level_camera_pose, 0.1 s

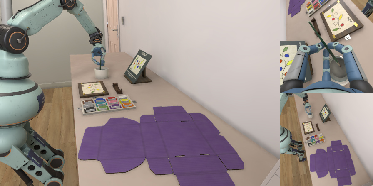R -246 305 1350, 24 62 -75, -62 69 37, 10, tips 0 -13 146, 10 6 145, -11 7 146. Base. Camera 418, 0 35 94, 100 0 0
R439576587524562425438569537010t500500500i500500500m500500500 B500500500

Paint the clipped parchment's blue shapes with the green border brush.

R442576588523562425438569537000t500501499i496498498m502501499
